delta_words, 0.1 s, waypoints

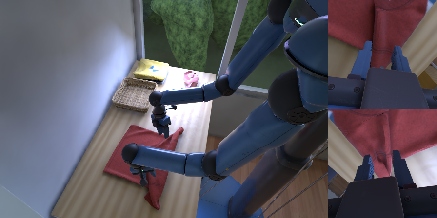R 27 959 669, 17 96 -22, -69 28 66, 35. L -40 961 443, 28 96 7, 96 -28 7, 36. Base. Camera 1036, 2 75 66, 100 -3 0

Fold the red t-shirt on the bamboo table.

R right 7 down 41 near 3 tipnear 1 cw 2 tipright 2 L right 2 down 40 near 3 tipnear 1 ccw 2 tipright 2 close 2 B500500500
